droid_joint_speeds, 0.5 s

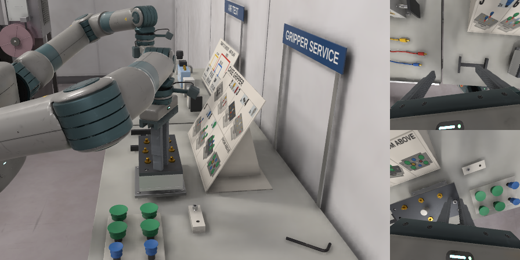R joints 110 28 -94 109 -72 89 -78, 532 -85 115, 0 0 -100, -38 -93 0, 22. L joints 130 68 -108 116 -68 101 -114, 468 400 162, -1 0 -100, 30 -95 0, 127. Torso joints 598. Base. Camera 571 -1010 584, 5 92 -38, 100 -5 1

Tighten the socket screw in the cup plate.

[-0.11, 0.00, 0.15, 0.00, -0.06, 0.12, -1.88, 0.83, 0.00, 0.00, 0.00, 0.00, 0.00, 0.00, 0.00, 0.01, 0.000, 0.000, 0.000, 0.000]
